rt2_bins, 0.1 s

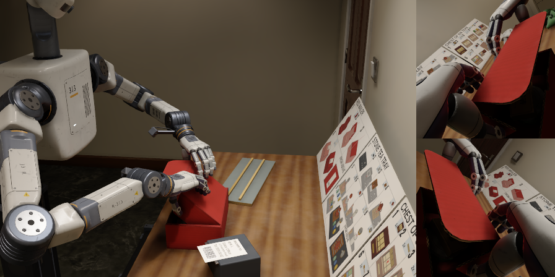R 446 -41 139, 20 39 -90, 48 76 43, 75, tips 15 2 124, 21 93 125, 4 91 125, -12 89 122, -28 91 109. L 438 124 140, 24 -36 -90, -55 71 -43, 76, tips 16 -1 125, 22 -92 125, 4 -92 125, -13 -93 122, -28 -94 107. Base. Camera 721 -1237 786, -17 92 -35, 99 17 -2

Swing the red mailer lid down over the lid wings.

0 127 128 127 128 128 128 108 128 127 128 128 128 128 128 127 128 128 127 128 128 127 128 128 128 128 128 128 128 93 128 128 128 128 128 128 128 128 128 128 128 128 128 128 128 128 128 128
